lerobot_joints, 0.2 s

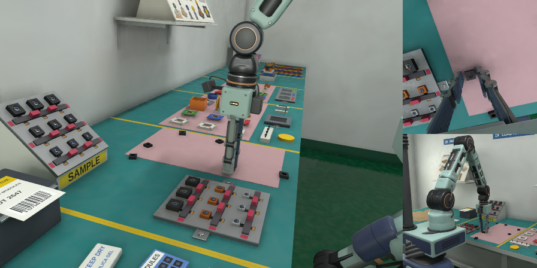R joints -8 32 -1 118 2 30 5, 456 50 22, 1 0 -100, 0 -100 0, 32. Torso joints 307. Base. Camera 330 708 330, 28 -90 -34, -94 -32 8
{"j1.pos": -7.8, "j2.pos": 32.1, "j3.pos": -1.3, "j4.pos": 117.6, "j5.pos": 1.8, "j6.pos": 29.7, "j7.pos": 5.1, "grip.pos": 23, "t1.pos": 307.4, "forward.pos": 0.0, "left.pos": 0.0, "turn_left.pos": 0.0}

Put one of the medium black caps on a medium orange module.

{"j1.pos": -7.8, "j2.pos": 32.1, "j3.pos": -1.3, "j4.pos": 117.7, "j5.pos": 1.8, "j6.pos": 29.7, "j7.pos": 5.1, "grip.pos": 10, "t1.pos": 307.4, "forward.pos": -0.1, "left.pos": 0.0, "turn_left.pos": 0.0}
